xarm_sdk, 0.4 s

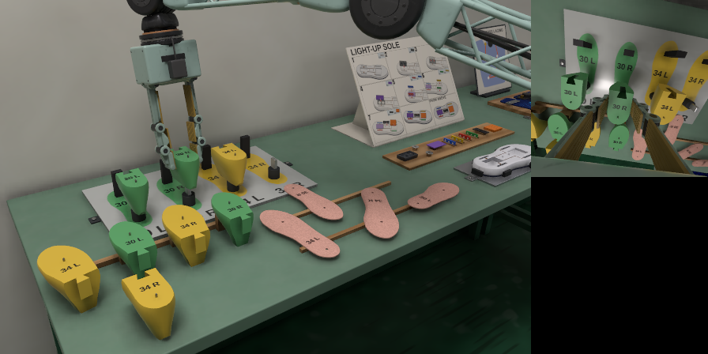R 636 -830 127, -1 21 -98, -100 -5 0, 52. Camera 1027 97 570, -49 -75 -45, -83 55 0
arm.set_servo_cartesian([635.8, -829.6, 127.2, -179.9, 12.2, -87.3])
arm.set_gripper_position(253)

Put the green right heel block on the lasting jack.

arm.set_servo_cartesian([636.0, -829.7, 118.9, -179.8, 12.0, -87.3])
arm.set_gripper_position(206)
